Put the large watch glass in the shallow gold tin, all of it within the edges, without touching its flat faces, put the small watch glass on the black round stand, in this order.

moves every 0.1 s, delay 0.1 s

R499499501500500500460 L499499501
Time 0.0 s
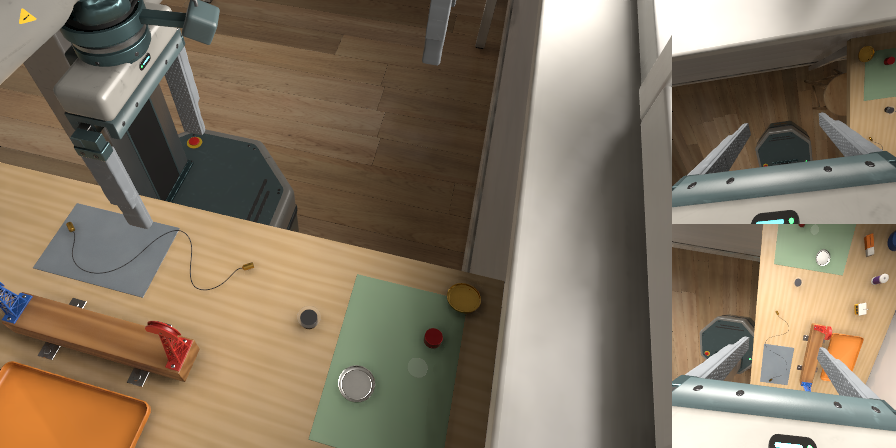C556 R452617345500600500473500404128e385587311 L537623417499600500474500403128e525589494

R505508499498503498460
R514522494496508494460
R523536490493513490460
R528543488492516488466
R529545487491517488500
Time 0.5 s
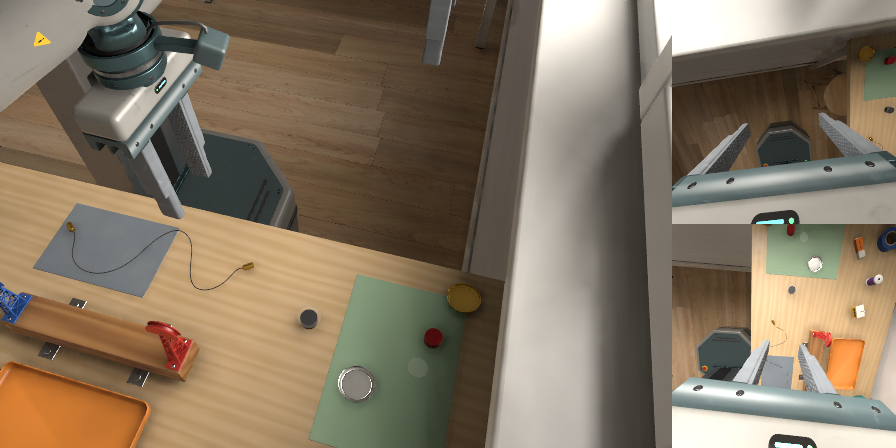C556 R459627342508599493461497408049e382589311 L537623417499600500474500403128e525589494

R530546487491517487500
R530546487491517487500
R530547488491517487500
R530546487491517487500 L499499502
R530546487491517487500
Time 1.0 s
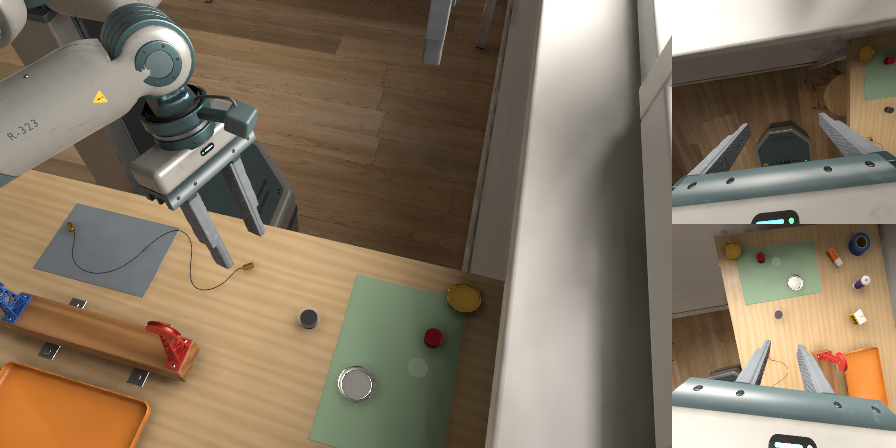C556 R472647336521595477438495422049e384594311 L537623417499600500474500403128e525589494

R530545487491517486500
R531545487491517486500
R529539488492515488500e528519501
R527530489493513490500
R520518492495509493500
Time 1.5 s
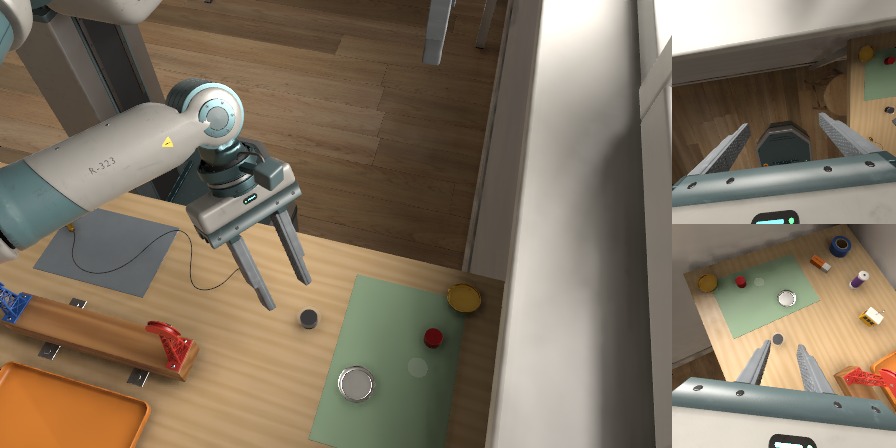C556 R485666330530587460421498439049e394601311 L537623417499600500474500403128e525589494

R513510495496506495500
R506504497
hold
hold
R500499501
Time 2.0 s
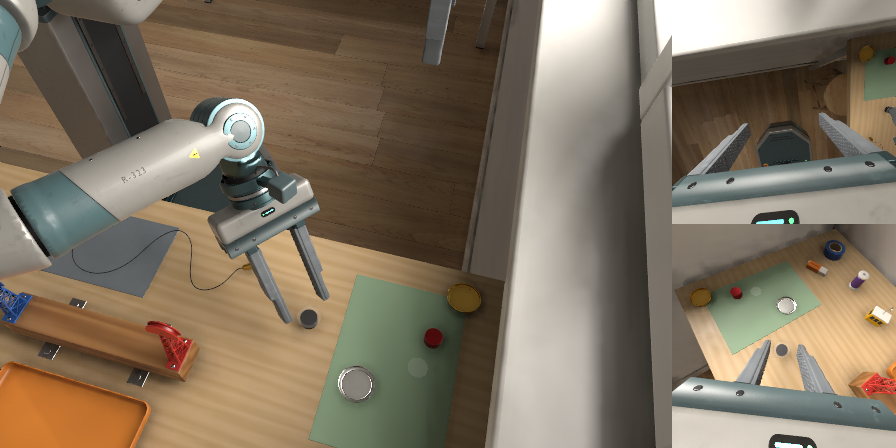C556 R488669328531584455418500443049e397604311 L537623417499600500474500403128e525589494

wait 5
R499498502
R499497502
hold
R499498502
hold
hold
hold
R501504499
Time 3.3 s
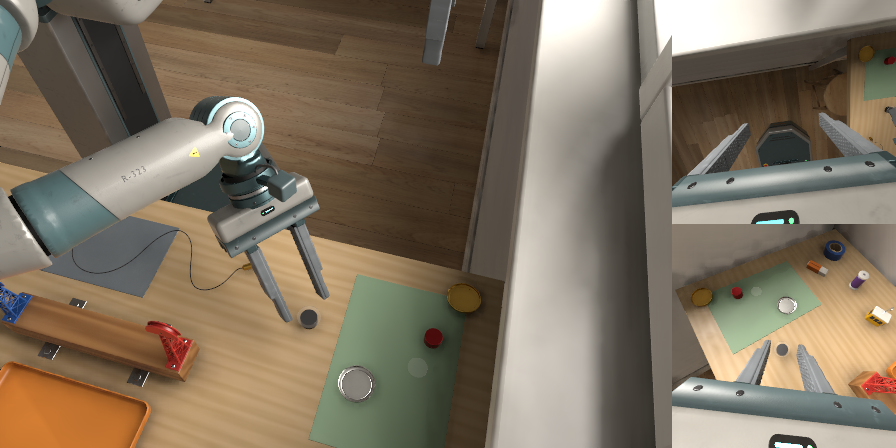C556 R488669329531584455418500443049e398604311 L537623417499600500474500403128e525589494

R502509498
R503514497
R503515497
R503514497
R503511497500501499500
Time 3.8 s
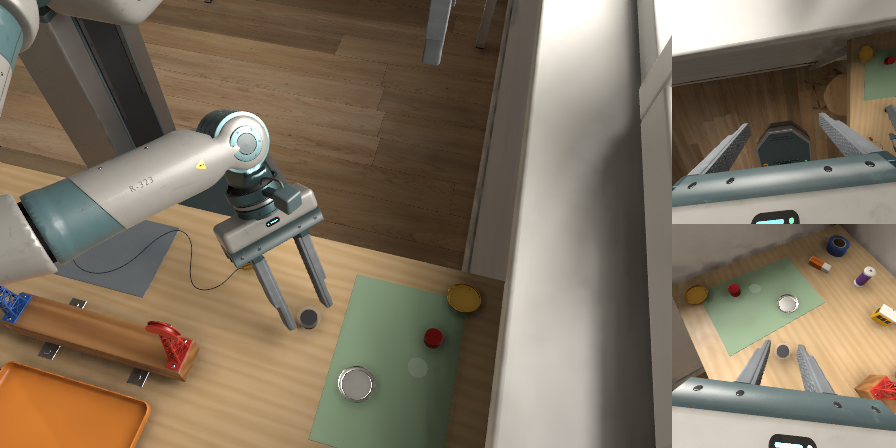C556 R490674327531584455418500443049e398606312 L537623417499600500474500403128e525589494

R502506498
hold
hold
hold
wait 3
R499499501500500500482
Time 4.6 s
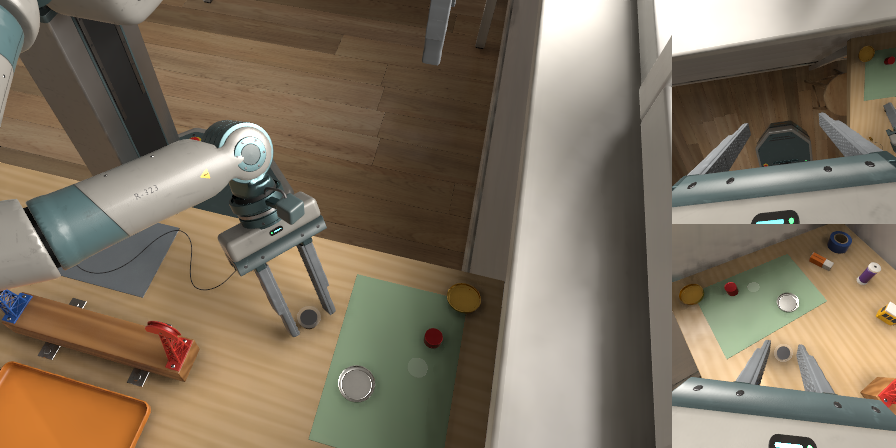C556 R490676326531584455417501444049e398606312 L537623417499600500474500403128e525589494

hold
hold
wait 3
R502492502
R506486502
R518484505500498500500
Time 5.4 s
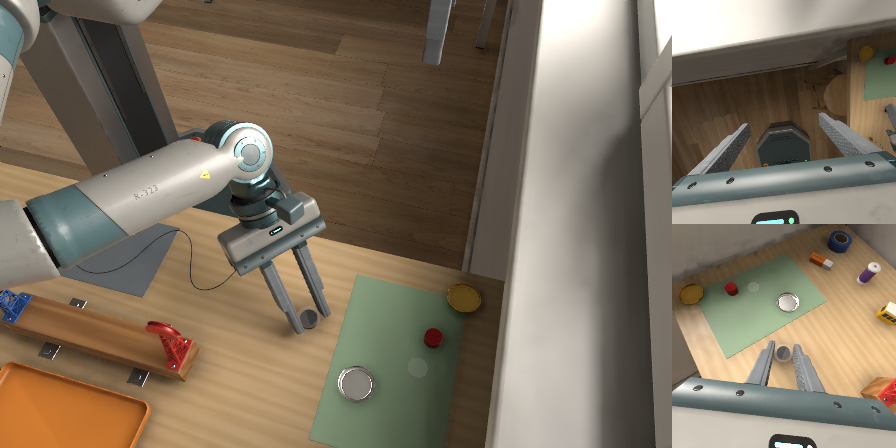C556 R491675326531584455417501444033e399606312 L537623417499600500474500403128e525589494

R530487507500497500500
R544492510500496500500
R552495511499495500500e547507508
R558498512499495500500
R560498512499494500500
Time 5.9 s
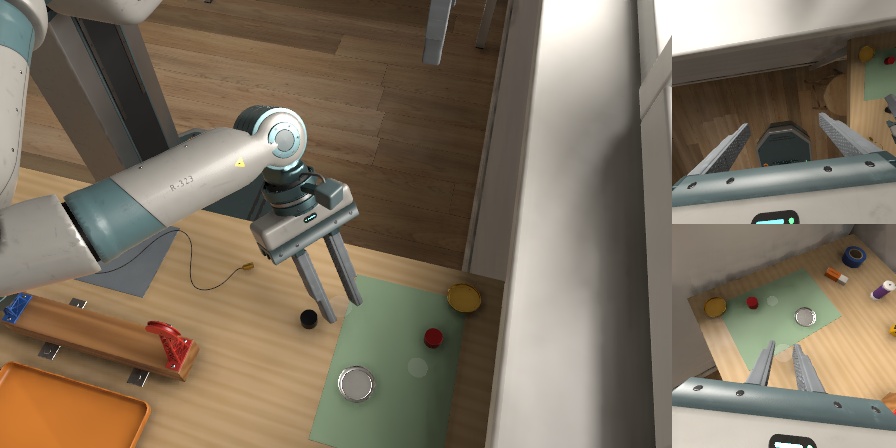C556 R507672329533584457420500440033e415608314 L537623417499600500474500403128e525589494

R560498513500494500500
R560498513500494500500
R559498513500494499500
R556498512500494499500e544503519
R547498510500495499500
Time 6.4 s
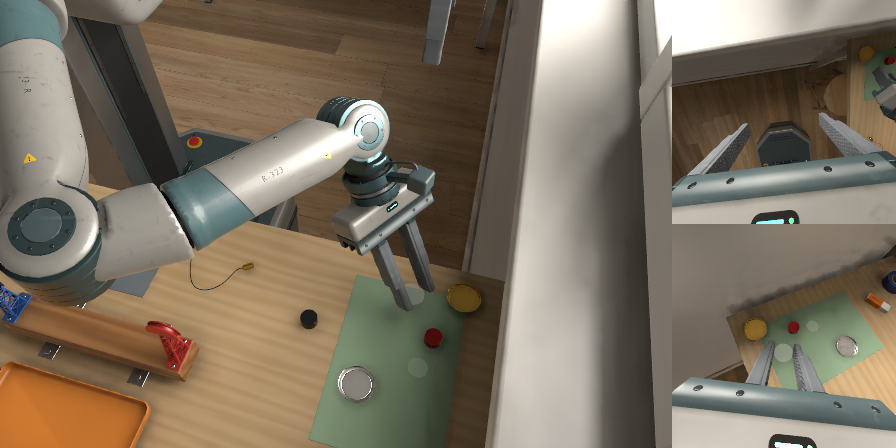C556 R533672334536584460426500433033e436612322 L537623417499600500474500403128e525589494

R536498508
R524498506499498499500
R514498504
hold
hold
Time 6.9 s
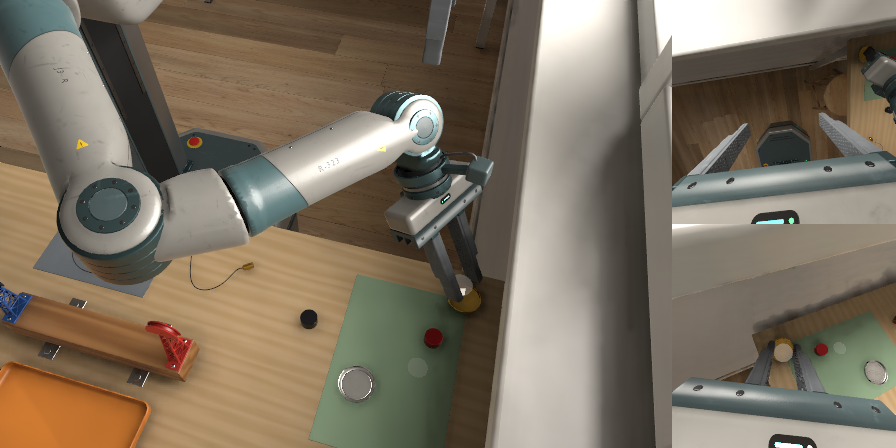C556 R546671337538584461428500430033e444612326 L537623417499600500474500403128e525589494

R500499501500499500500
hold
hold
hold
hold
R500501499
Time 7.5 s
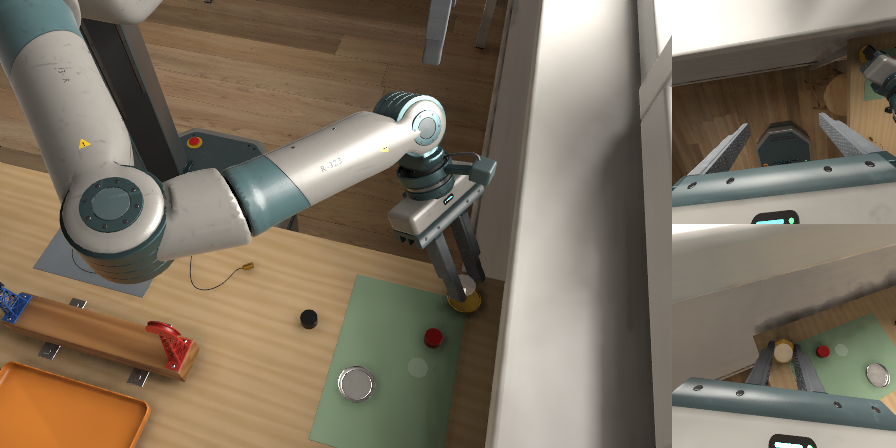C556 R546671337538584461429500430033e444612326 L537623417499600500474500403128e525589494

R502504498
R503508497
R502509498500501499500
R501508499
R500506500
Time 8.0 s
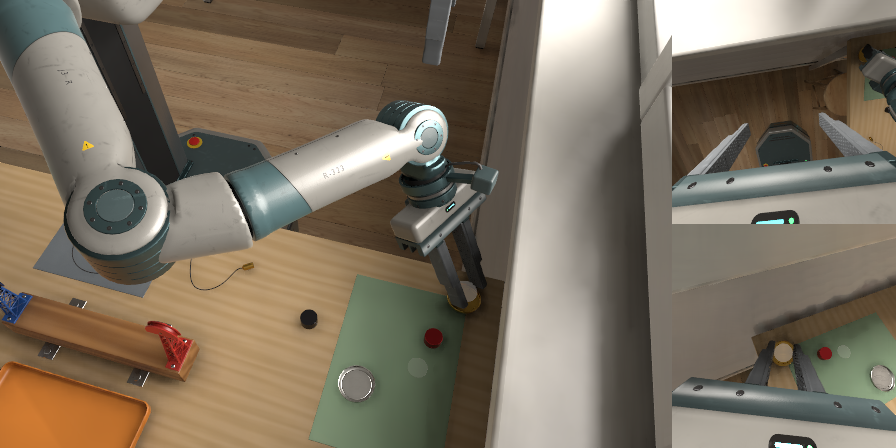C556 R547675336538584461428500430033e444614326 L537623417499600500474500403128e525589494

R500504501
hold
hold
hold
R499498501
R499498501500500500510
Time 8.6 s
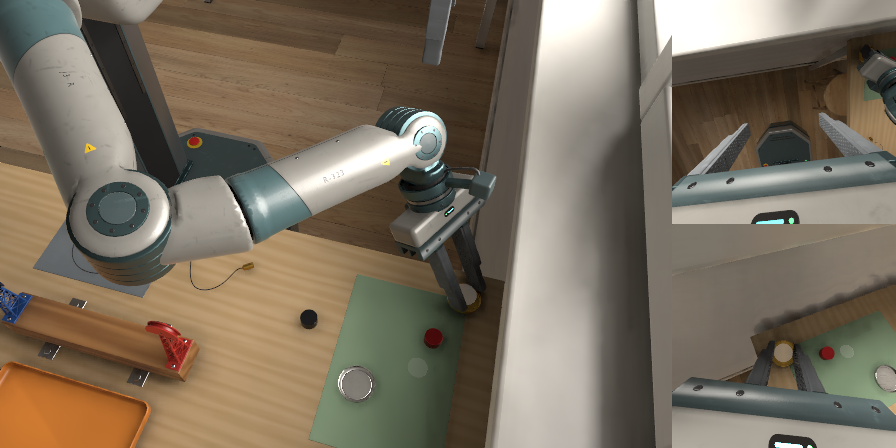C556 R548676336538584461428500430033e444614327 L537623417499600500474500403128e525589494

hold
hold
hold
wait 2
R497490498
R494483494500502500500
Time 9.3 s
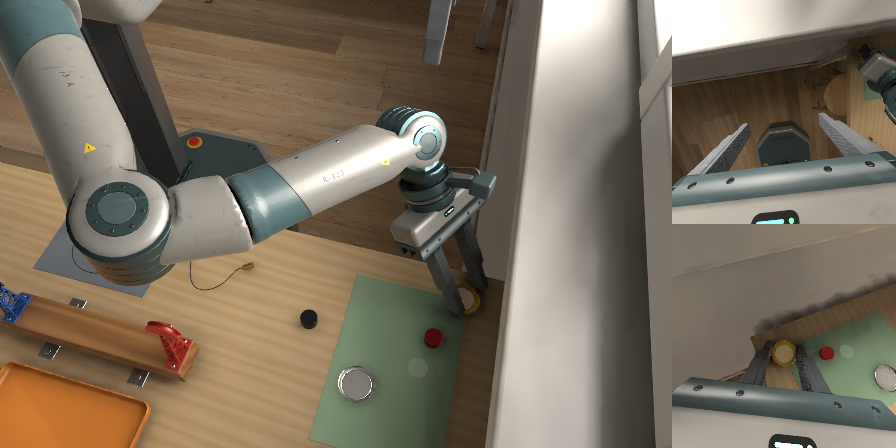C556 R547676336538584461428500430043e444614326 L537623417499600500474500403128e525589494

R486480485500508500500
R479485476500515500500
R473491468500521500500e492496495
R470495465500523500500e492496495
R470498465500523500500e493498496
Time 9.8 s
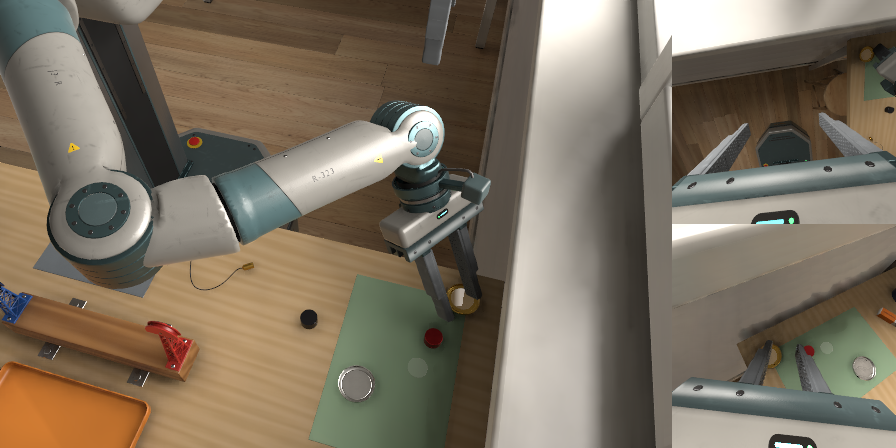C556 R540671326531584455417501444043e440611324 L537623417499600500474500403128e525589494

R470500466500523500500e492500496
R473503469500521500500e495502498
R477505474499518501500
R483505482499512501500
R489503490499508500500
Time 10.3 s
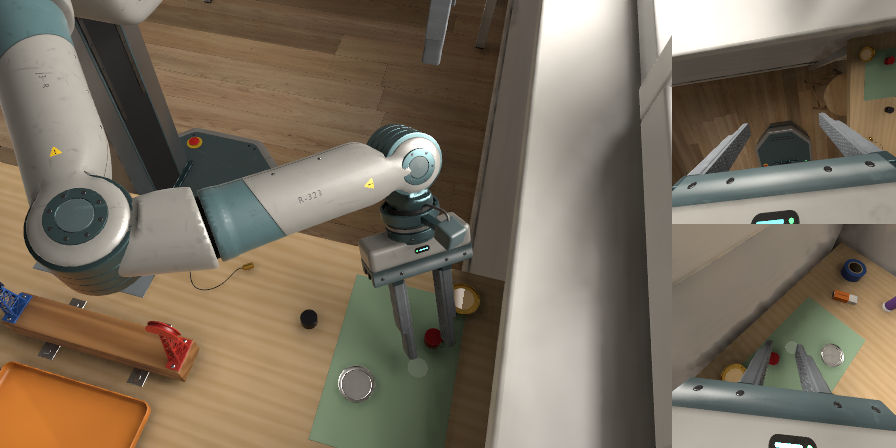C556 R529672313516584448404501472043e437612322 L537623417499600500474500403128e525589494

R494501495
hold
R499498500500500500500
hold
hold
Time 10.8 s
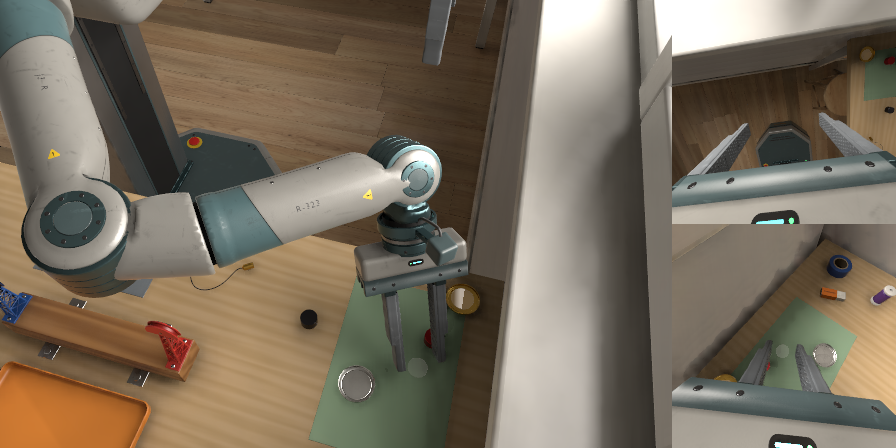C556 R527673310513584447403501477043e436612322 L537623417499600500474500403128e525589494

hold
hold
R500503500
R501507499
R501511497
R501511497
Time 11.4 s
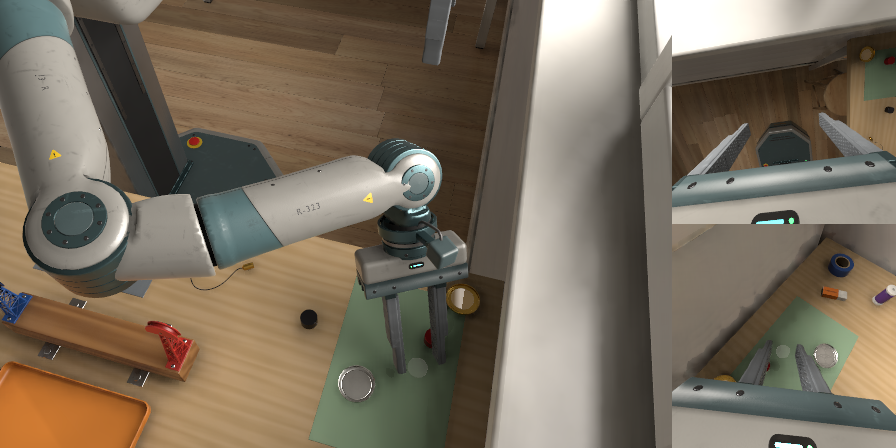C556 R527675310513584447403500477043e436613322 L537623417499600500474500403128e525589494

R501510497
R501508498
R500505499
hold
hold
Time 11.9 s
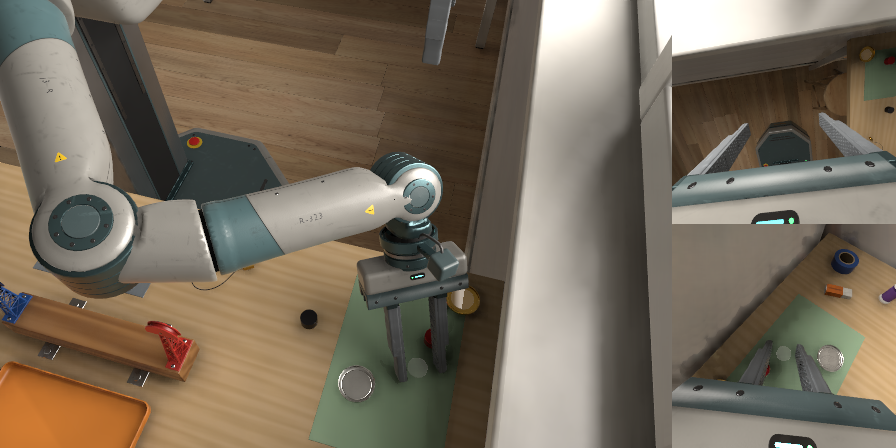C556 R528678309513584447403501477043e437614323 L537623417499600500474500403128e525589494

hold
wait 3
R499501500500500500482
hold
hold
hold
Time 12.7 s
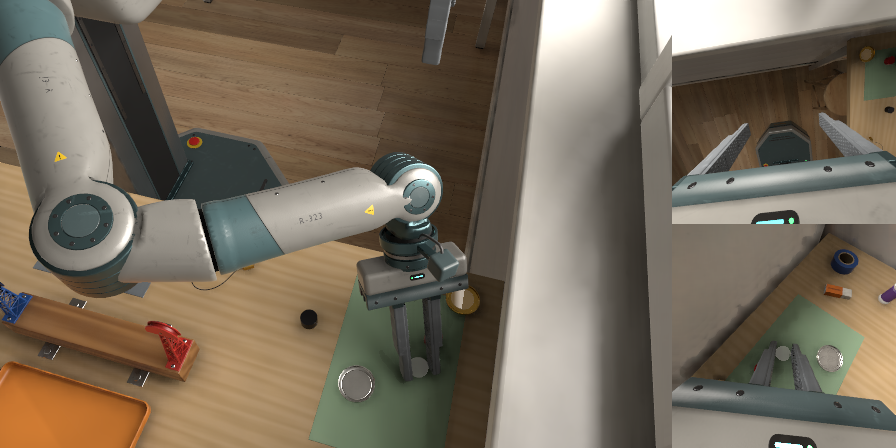C556 R528678308513584447403500477027e437614323 L537623417499600500474500403128e525589494

hold
hold
R499494502
R497487503
R489479507
R478477512500499500500
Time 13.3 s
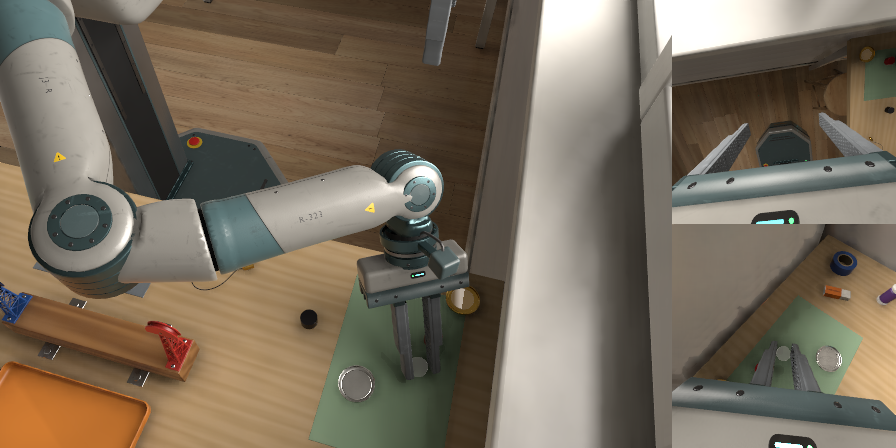C556 R527675309513584447403500477025e436613322 L537623417499600500474500403128e525589494

R473482513e483491491
R481490510
hold
hold
hold
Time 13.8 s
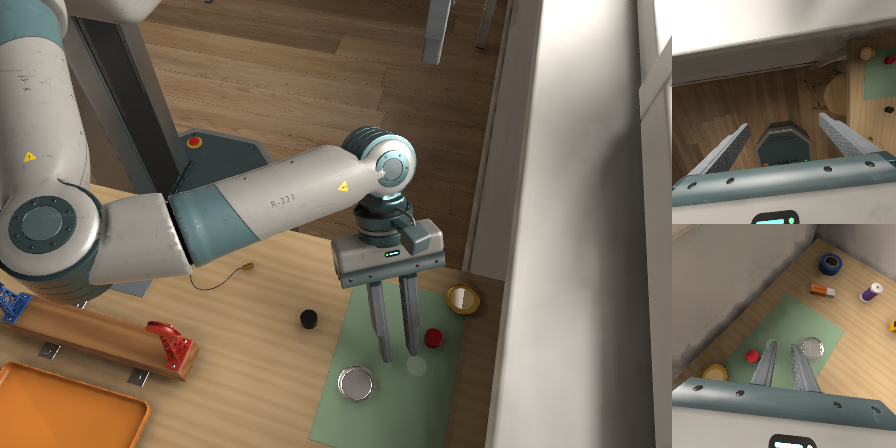C556 R520671312513584447403500476025e431611319 L537623417499600500474500403128e525589494

hold
hold
R500499501502493502513
R501500501504486505500
R502500500506481507500
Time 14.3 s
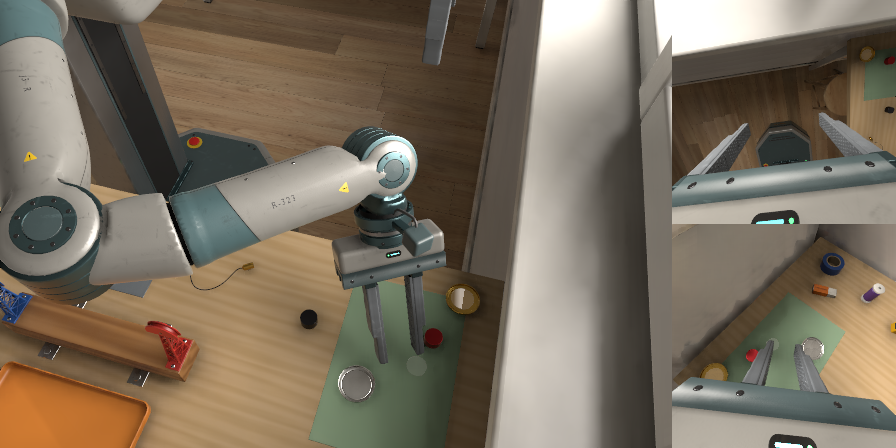C556 R520671312515585450405498469038e430610319 L537623417499600500474500403128e525589494

R502500500506480508500
R503500500506479508500
R502500501506479508500
R502500501507479508500
R502500501507480507500
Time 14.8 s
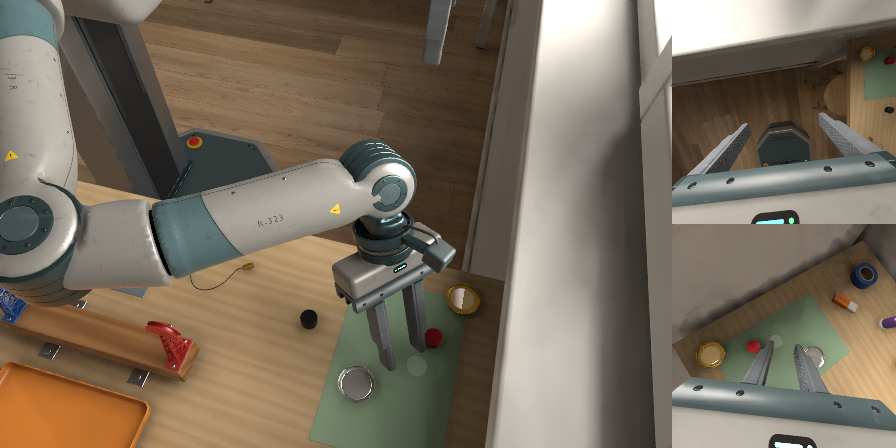C556 R522672312517591463419492441038e427608318 L537623417499600500474500403128e525589494

R502500501507480507500
R503500501506479507500
R502500500506479508500
R503500501506479508500
R502500501506480508500e511494503
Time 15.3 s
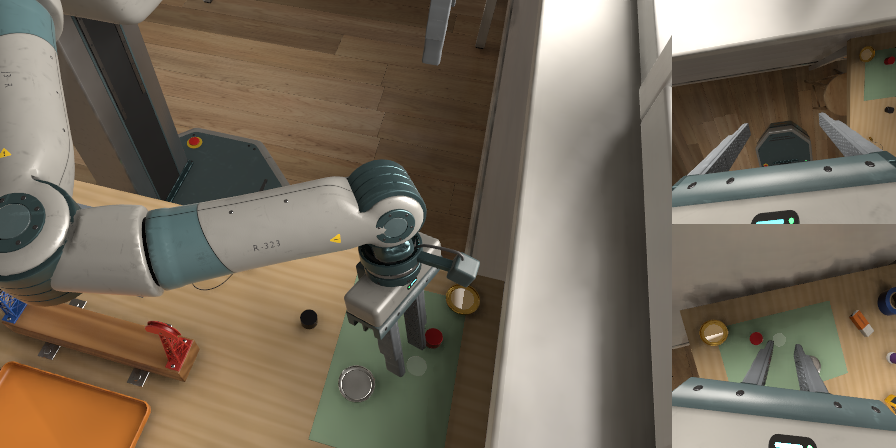C556 R523673312516596478443491419038e427607318 L537623417499600500474500403128e525589494

R502500501506480508500
R502500500506480508500
R502500501507479508500
R502500501507479508500
R502500501506480507500
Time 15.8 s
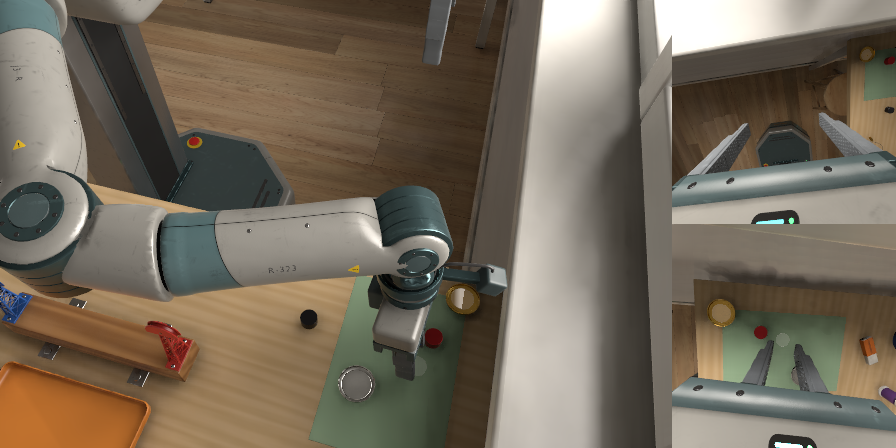C556 R524674312508599492471494404038e433605319 L537623417499600500474500403128e525589494

R502500501505481507500
R502500501505483506500
R501499501504487505500
R500499501502492503500
hold
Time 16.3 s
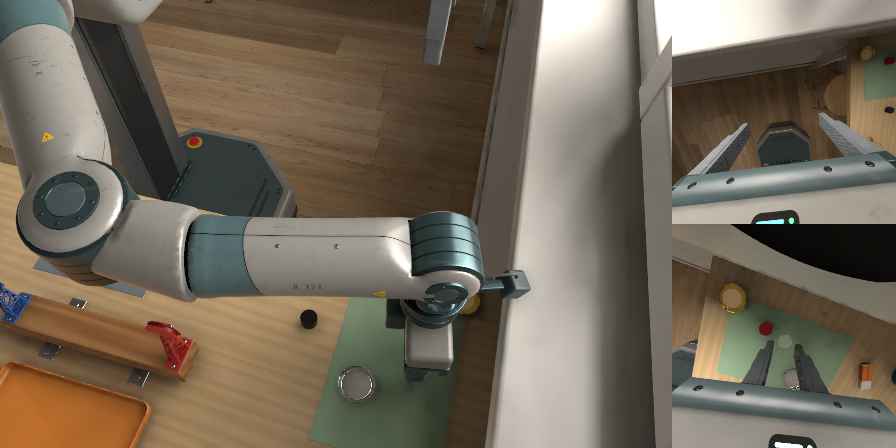C556 R525674312501600500494500400038e440605322 L537623417499600500474500403128e525589494

hold
hold
hold
R500499501
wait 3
R499502501
R500507501
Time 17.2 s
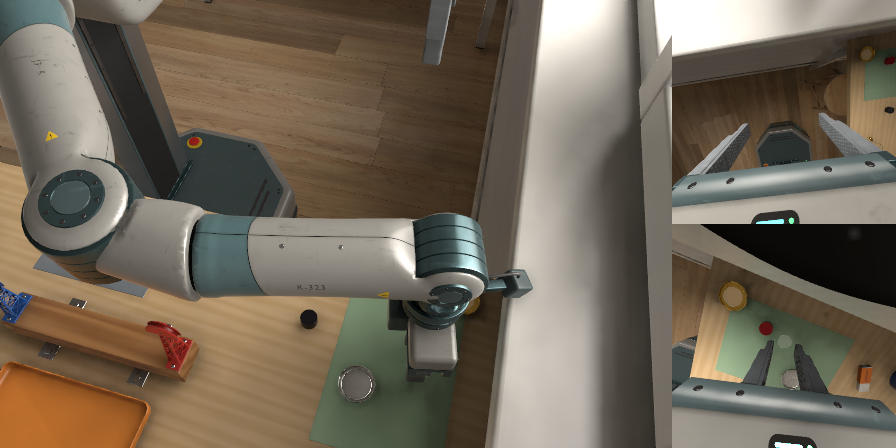C556 R525674311500600500495500400038e440605322 L537623417499600500474500403128e525589494

R500511501
R500512501
R499510501
R499507501500499500500
R499504501
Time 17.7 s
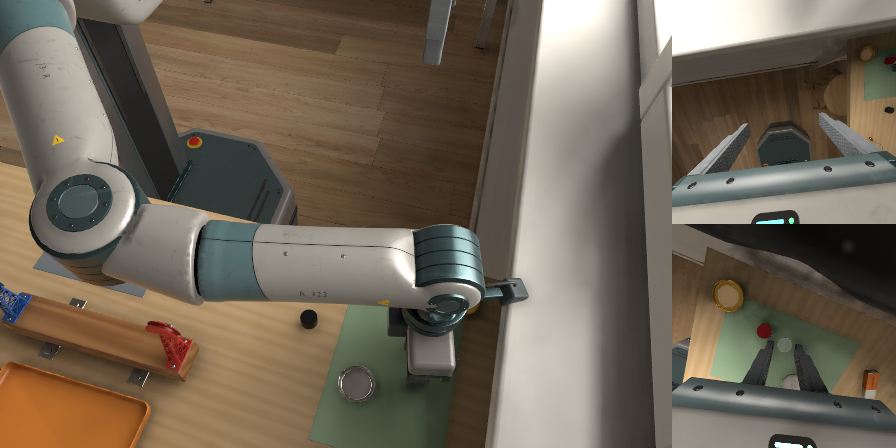C556 R525679311500600500496500400038e440607323 L537623417499600500474500403128e525589494

hold
hold
hold
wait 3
R499500501500500500487
hold
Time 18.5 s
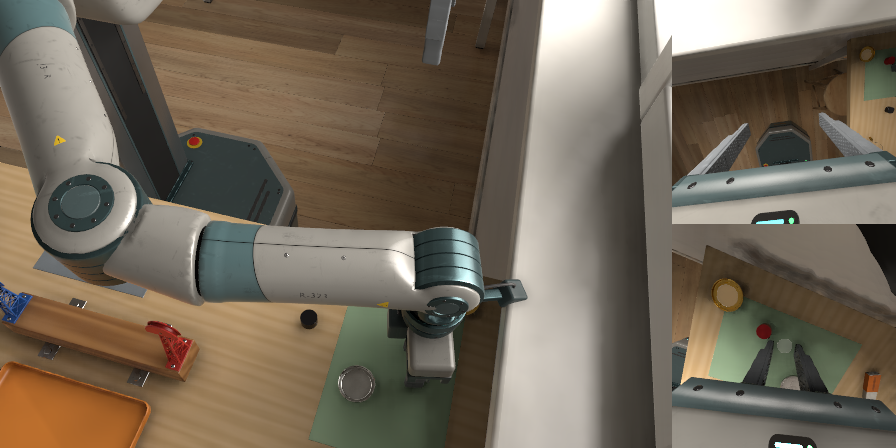C556 R526680311500600500496500400027e441608323 L537623417499600500474500403128e525589494

hold
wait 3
R499493501
R497487502
R491479505500501500500
R482477509500502500500
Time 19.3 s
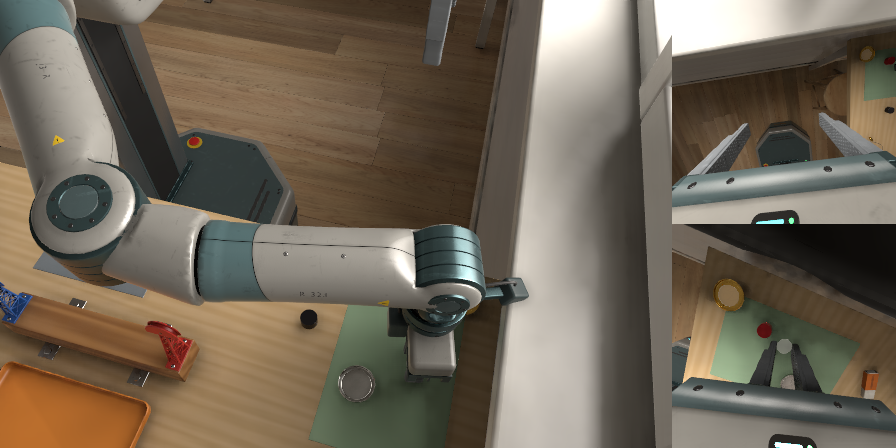C556 R525677312500600500496500400027e440606322 L537623417499600500474500403128e525589494

R469480515500503500500
R459487520500503500500e462494484
R451494523500504500500e455494483
R448497525501504501500
R449499525501504501500
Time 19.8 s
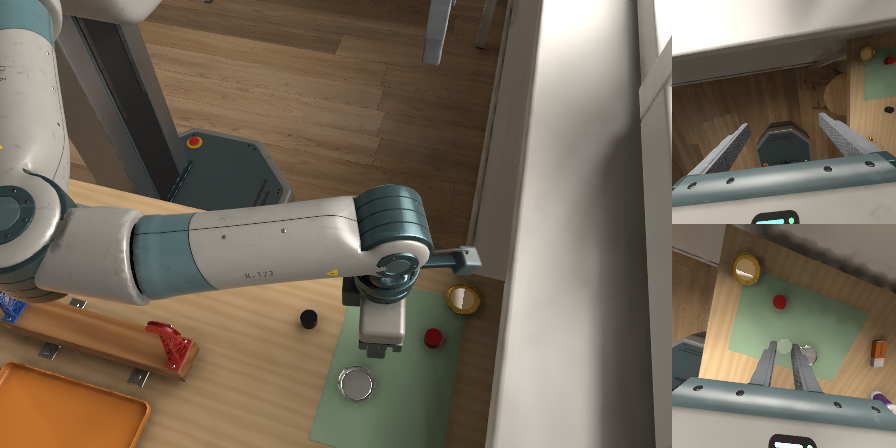C556 R508672319501600499491499400027e422603315 L537623417499600500474500403128e525589494

R452499524501503501500
R459499520501503501500
R468499516
R479499511
R487499507
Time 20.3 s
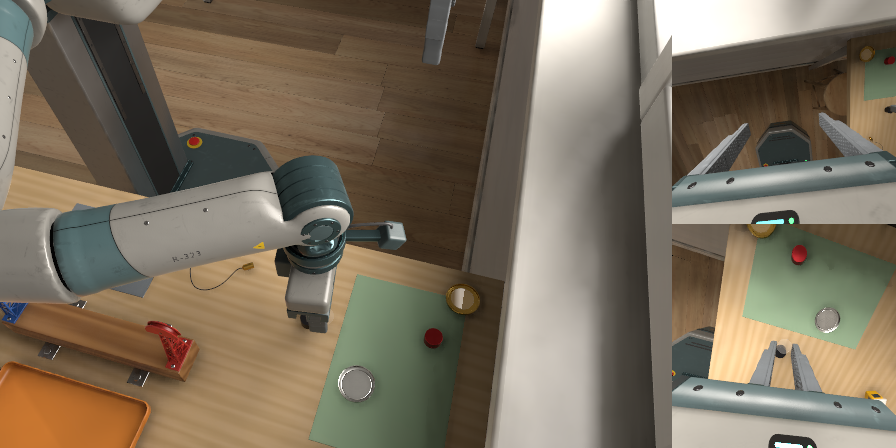C556 R492672327500600500487500401027e408602312 L537623417499600500474500403128e525589494

R494499504
R497499503
hold
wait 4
R497501501
R494504502500501499500
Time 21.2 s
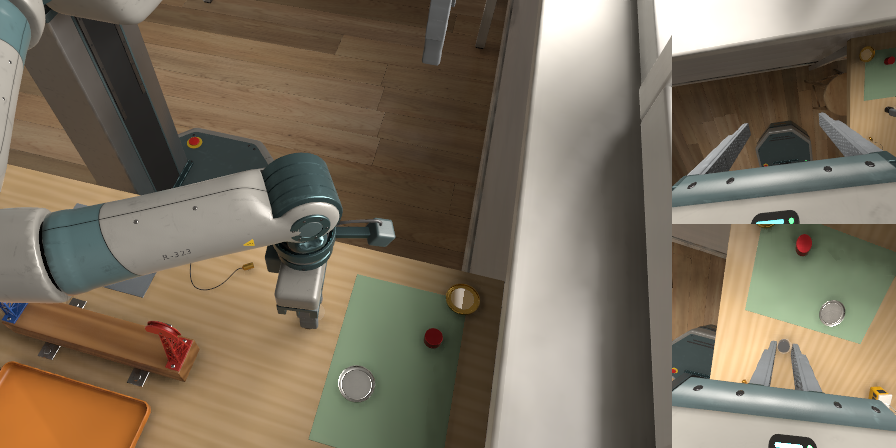C556 R490672328499600500487500401027e407602312 L537623417499600500474500403128e525589494

R492507502
R493508502
R496508501
R498508501
R499505501
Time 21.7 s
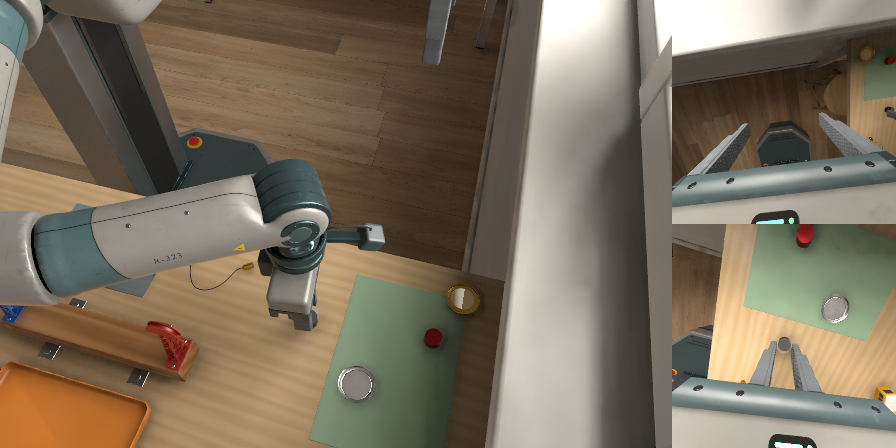C556 R488675328500600500486500401027e404603312 L537623417499600500474500403128e525589494

hold
hold
hold
R499499501499500500513
hold
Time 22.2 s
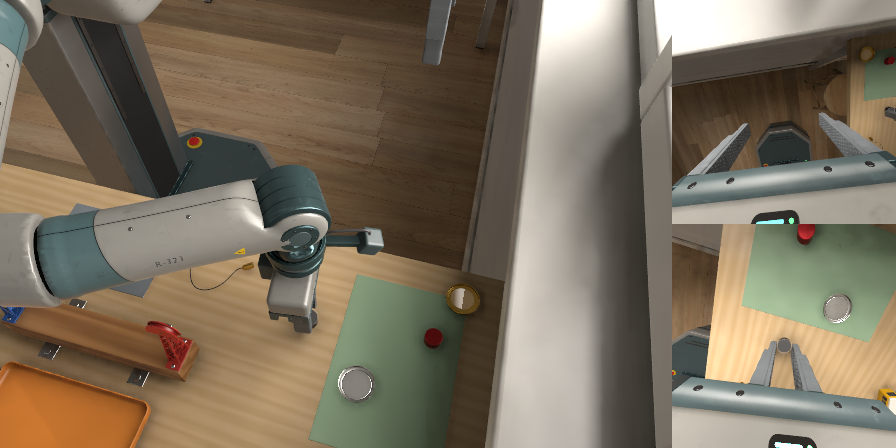C556 R488677328500600500486500401040e404603312 L537623417499600500474500403128e525589494

hold
hold
R500498501
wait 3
R499492501
R499484501
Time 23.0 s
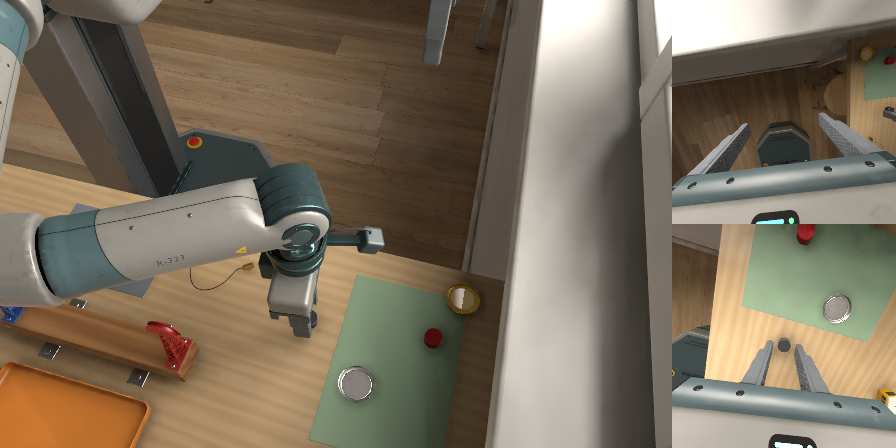C556 R488676328500600500486500401040e404603312 L537623417499600500474500403128e525589494

R499474501
R499467501
R499462501
R499459502
R499463502
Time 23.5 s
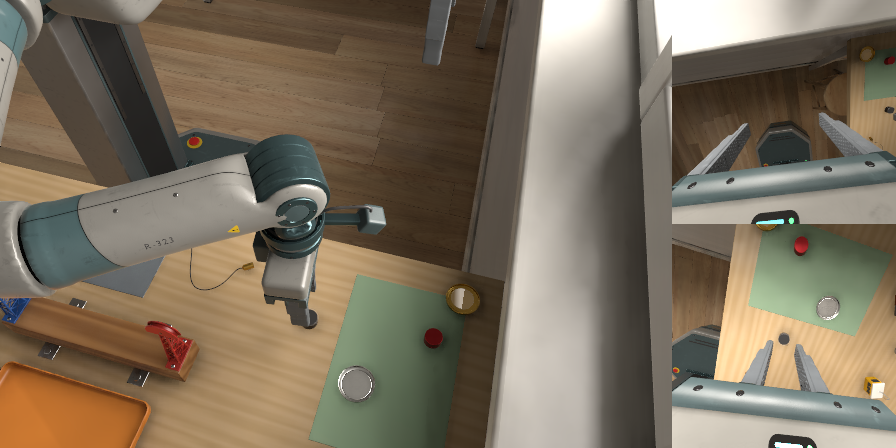C556 R488663328500600500486500401040e404600312 L537623417499600500474500403128e525589494

R499469501
R499479501
R499487501
hold
hold
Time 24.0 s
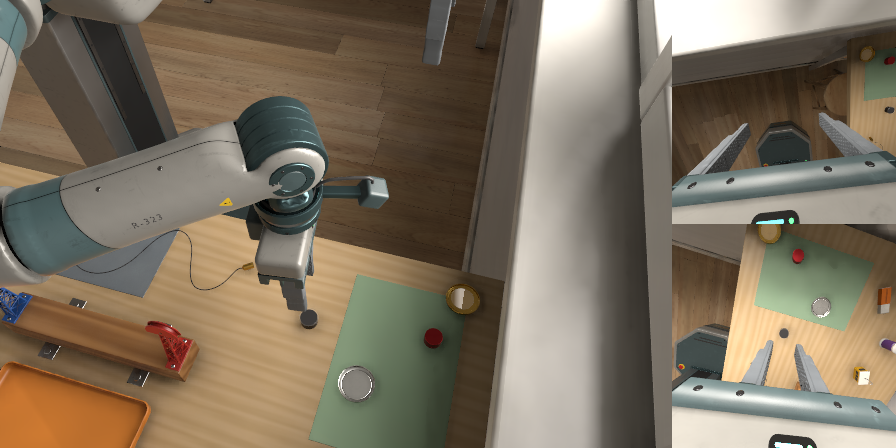C556 R488654328500600500486500401040e405598312 L537623417499600500474500403128e525589494

hold
hold
hold
hold
hold
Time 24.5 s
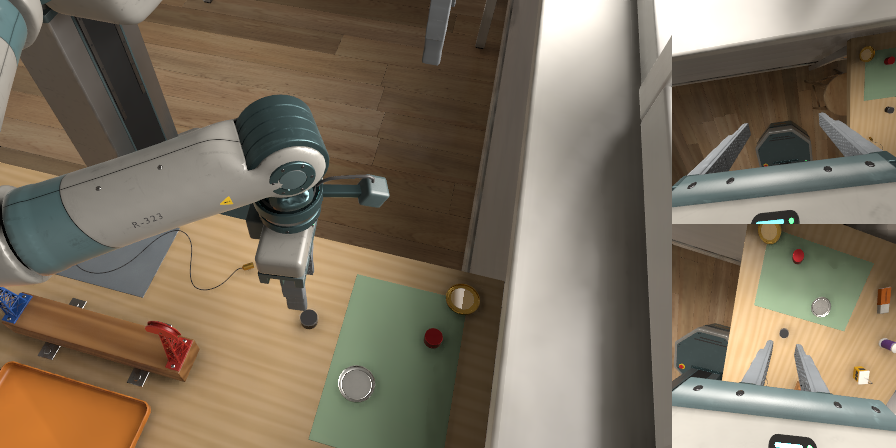C556 R488654328500600500486500401040e405598312 L537623417499600500474500403128e525589494

hold
hold
hold
hold
hold
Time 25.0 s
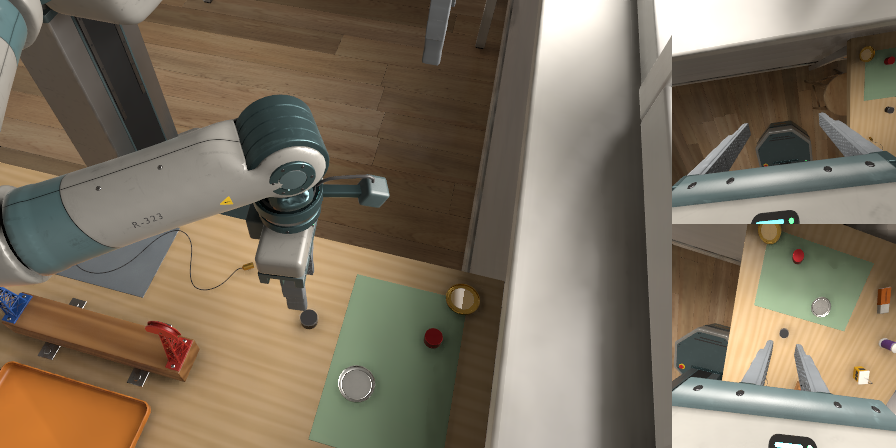C556 R488654328500600500486500401040e405598312 L537623417499600500474500403128e525589494

done
